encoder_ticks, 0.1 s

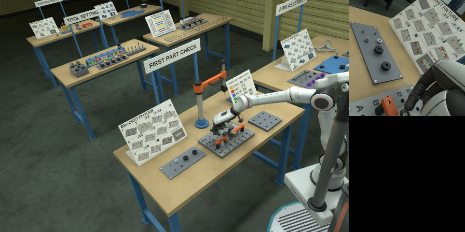R joints -39 10 103 17 37 -50, 498 447 104, 2 4 -100, 49 87 4, 7, tips 24 45 155, 25 83 157, 9 64 89, -14 60 80, -31 59 73. Torso joints 406. Base. Camera -709 918 1211, 81 -13 -57, -25 -96 -14
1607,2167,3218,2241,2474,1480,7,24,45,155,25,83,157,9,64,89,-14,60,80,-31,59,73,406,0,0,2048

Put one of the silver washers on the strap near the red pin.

1608,2170,3223,2249,2466,1475,0,25,51,153,26,78,155,9,64,89,-14,61,79,-30,59,73,406,0,0,2048
